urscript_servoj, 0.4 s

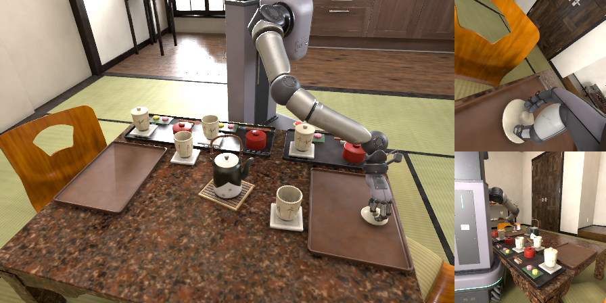R joints 54 37 106 59 29 60 -96, 610 -287 355, 0 0 -100, 71 -70 0, 33, tips 12 16 105, 20 63 106, 5 62 105, -9 34 55. Torso joints 403. Base. Camera 721 -991 996, -58 56 -58, 71 71 -3
servoj([0.9455, 0.6424, 1.8501, 1.0308, 0.5060, 1.0533, -1.6759])
rq_move(149)
set_thumb([0.012, 0.016, 0.105])
set_index([0.020, 0.063, 0.106])
set_middle([0.005, 0.062, 0.105])
set_ring([-0.009, 0.034, 0.055])
set_torso([0.403])
set_base([0.000, 0.000, 0.0000])

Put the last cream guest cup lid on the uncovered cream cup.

servoj([0.9433, 0.6397, 1.8482, 1.0243, 0.5049, 1.0477, -1.6738])
rq_move(182)
set_thumb([0.012, 0.022, 0.105])
set_index([0.020, 0.057, 0.106])
set_middle([0.005, 0.058, 0.106])
set_base([0.000, 0.000, 0.0002])
